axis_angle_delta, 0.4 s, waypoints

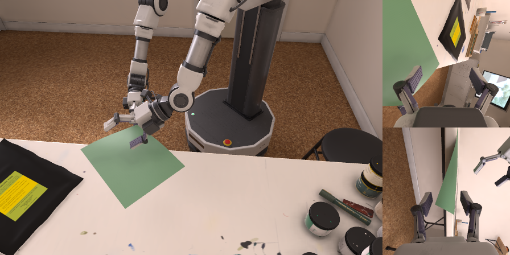R 694 141 729, 56 81 -18, 10 14 98, 62. L 802 267 856, 78 -37 -50, 46 -21 87, 96. Camera 962 789 1428, -44 -53 -73, -77 64 -1

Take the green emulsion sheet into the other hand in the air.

right position: 0.0 0.0 1.2; rotation: -0.90 0.20 0.39 0.1; gripper: 5.5
left position: 0.0 0.0 0.0
